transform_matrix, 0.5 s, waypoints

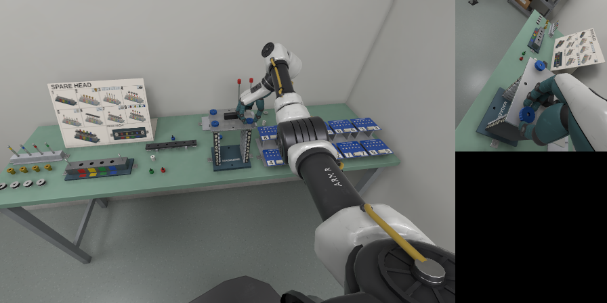R 585 -412 243, 0 0 -100, 43 90 0, 24, tips 16 26 124, 24 65 126, 7 66 125, -10 40 66, -21 39 60. Base. Head -28 45. Camera 68 -43 713, 62 -33 -71, -47 -88 0
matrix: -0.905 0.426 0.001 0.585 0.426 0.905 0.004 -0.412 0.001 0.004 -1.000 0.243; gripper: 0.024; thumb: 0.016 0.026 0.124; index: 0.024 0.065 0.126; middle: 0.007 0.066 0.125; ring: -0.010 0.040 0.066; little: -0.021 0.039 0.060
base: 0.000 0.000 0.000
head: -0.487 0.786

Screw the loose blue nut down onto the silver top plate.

matrix: -0.718 0.696 0.000 0.585 0.696 0.718 0.006 -0.412 0.004 0.004 -1.000 0.242; gripper: 0.006; thumb: 0.017 0.041 0.120; index: 0.023 0.057 0.124; middle: 0.006 0.059 0.124; ring: -0.010 0.040 0.063; little: -0.021 0.039 0.057
